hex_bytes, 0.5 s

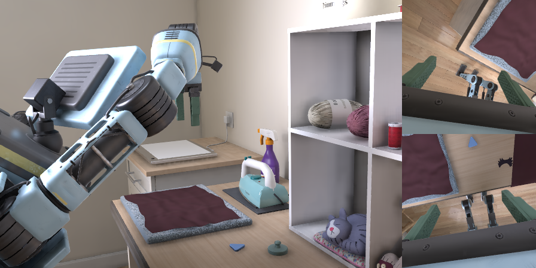R -42 154 1126, 0 100 0, 35 0 -94, 110. L -364 324 1628, 22 96 -20, 63 -29 -71, 110. Camera 523, -1 17 98, 100 4 0

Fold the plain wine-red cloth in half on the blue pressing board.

80080080080080080000095A82BBCE73572D85E000
